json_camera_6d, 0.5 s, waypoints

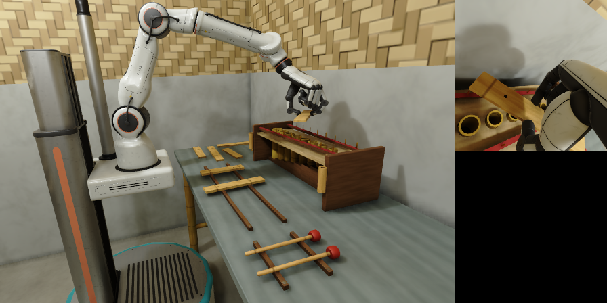R 297 -134 994, 4 96 29, 92 7 -38, 19, tips 24 39 155, 24 94 156, 9 64 89, -14 60 80, -31 60 72. Base. Camera 434, -4 -96 -29
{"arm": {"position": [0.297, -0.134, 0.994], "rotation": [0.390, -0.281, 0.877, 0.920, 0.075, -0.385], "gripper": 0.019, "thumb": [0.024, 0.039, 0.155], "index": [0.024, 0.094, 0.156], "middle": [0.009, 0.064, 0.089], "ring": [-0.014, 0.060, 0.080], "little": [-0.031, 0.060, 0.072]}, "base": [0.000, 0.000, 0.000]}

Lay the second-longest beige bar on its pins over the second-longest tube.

{"arm": {"position": [0.289, -0.163, 1.137], "rotation": [0.840, -0.189, 0.509, 0.541, 0.217, -0.812], "gripper": 0.003, "thumb": [0.026, 0.060, 0.146], "index": [0.027, 0.075, 0.147], "middle": [0.009, 0.064, 0.089], "ring": [-0.015, 0.060, 0.080], "little": [-0.031, 0.060, 0.072]}, "base": [0.000, 0.000, 0.000]}
